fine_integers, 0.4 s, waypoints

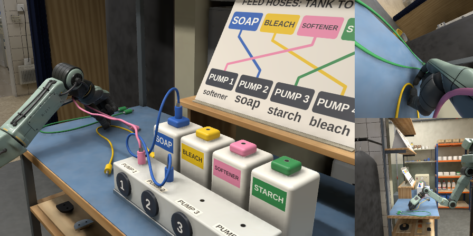R 291 605 3, 44 23 -87, -39 92 5, 1, tips 23 42 128, 24 72 129, 8 53 84, -14 48 75. Base. Camera 904 -453 443, -31 89 -32, 94 33 0
29115,60468,327,-5143,25832,2022,139,2263,4158,12818,2419,7156,12943,840,5258,8374,-1354,4841,7493,0,0,0

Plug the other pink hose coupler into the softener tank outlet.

29097,60536,396,-5112,25842,1933,1735,2215,3025,12902,2350,7966,13013,738,5276,8939,-1356,4849,7986,2,0,-2
